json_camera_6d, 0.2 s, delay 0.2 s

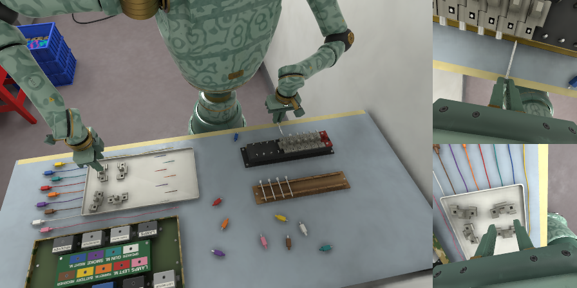R -384 60 780, -1 54 84, -23 -82 52, 34. L 233 -94 911, 1 54 84, -98 15 -9, 8. Base. Camera 769, 0 -54 -84
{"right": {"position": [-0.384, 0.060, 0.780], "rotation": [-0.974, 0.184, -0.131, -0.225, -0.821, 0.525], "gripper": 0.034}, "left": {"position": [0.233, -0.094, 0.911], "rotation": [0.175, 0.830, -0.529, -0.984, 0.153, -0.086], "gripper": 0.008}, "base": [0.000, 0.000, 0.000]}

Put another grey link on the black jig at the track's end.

{"right": {"position": [-0.401, 0.077, 0.799], "rotation": [-0.974, 0.182, -0.137, -0.227, -0.820, 0.525], "gripper": 0.034}, "left": {"position": [0.234, -0.094, 0.911], "rotation": [0.175, 0.831, -0.529, -0.984, 0.153, -0.085], "gripper": 0.000}, "base": [0.000, 0.000, 0.000]}
